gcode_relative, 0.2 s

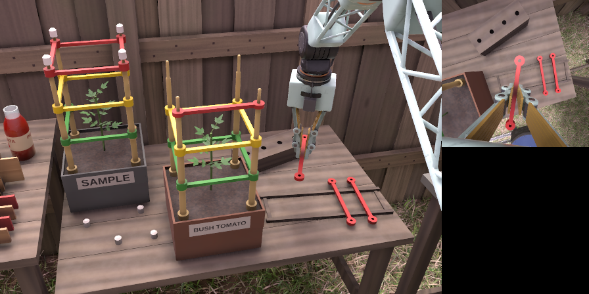R 400 -890 223, 0 -2 -100, -99 -11 0, 10. Base. Camera 289 210 1000, 26 -77 -58, -95 -32 1

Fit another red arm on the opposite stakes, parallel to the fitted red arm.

G91 G1 X11.3 Y6.5 Z46.3 A0.4 B-0.2 C-5.6 S0.0
